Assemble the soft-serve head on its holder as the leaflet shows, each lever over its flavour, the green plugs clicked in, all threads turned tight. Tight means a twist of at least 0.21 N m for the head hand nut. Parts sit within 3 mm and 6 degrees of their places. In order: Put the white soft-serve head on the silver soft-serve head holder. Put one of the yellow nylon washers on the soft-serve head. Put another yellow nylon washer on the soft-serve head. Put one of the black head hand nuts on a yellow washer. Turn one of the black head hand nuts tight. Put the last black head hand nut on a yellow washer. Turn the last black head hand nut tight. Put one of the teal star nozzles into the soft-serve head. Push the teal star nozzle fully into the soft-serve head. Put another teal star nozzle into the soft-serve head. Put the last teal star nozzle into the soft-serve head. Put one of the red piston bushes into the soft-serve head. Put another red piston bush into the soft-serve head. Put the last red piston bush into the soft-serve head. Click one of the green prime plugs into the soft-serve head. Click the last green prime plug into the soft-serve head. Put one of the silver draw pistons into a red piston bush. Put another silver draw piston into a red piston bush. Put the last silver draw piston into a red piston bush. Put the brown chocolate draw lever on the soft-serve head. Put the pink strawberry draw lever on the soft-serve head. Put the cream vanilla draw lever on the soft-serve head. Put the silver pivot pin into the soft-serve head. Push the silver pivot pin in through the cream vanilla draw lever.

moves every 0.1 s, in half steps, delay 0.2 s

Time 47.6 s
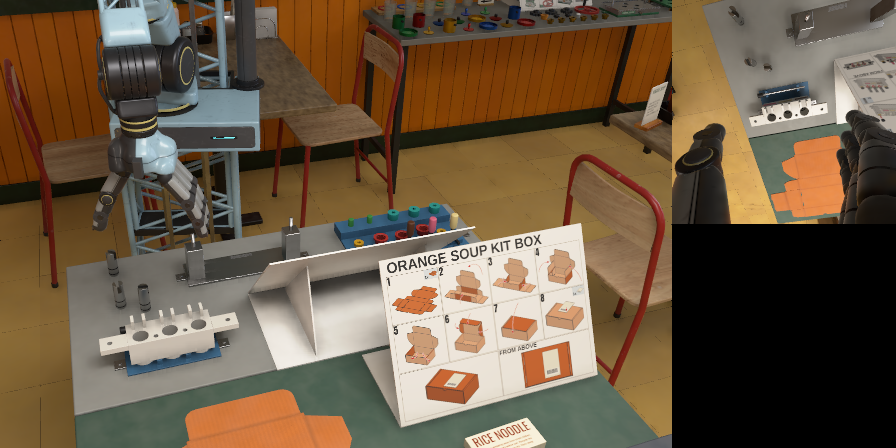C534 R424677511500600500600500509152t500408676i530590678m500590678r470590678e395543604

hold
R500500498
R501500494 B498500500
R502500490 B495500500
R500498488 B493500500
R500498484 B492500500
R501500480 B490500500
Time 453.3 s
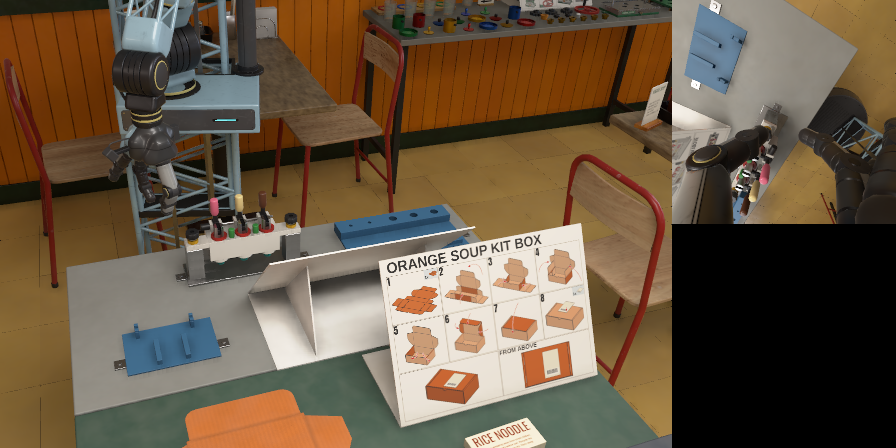C534 R414696561500600500430500572040t500467676i530625657m500530678r470623658e427542639

done
